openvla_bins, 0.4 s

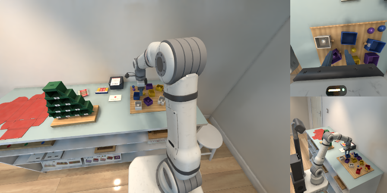R -32 -32 729, 0 72 69, -11 -69 72, 39. Base. Camera 584, 0 -72 -69

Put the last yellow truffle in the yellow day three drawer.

143 109 175 128 126 126 90 128 128 128
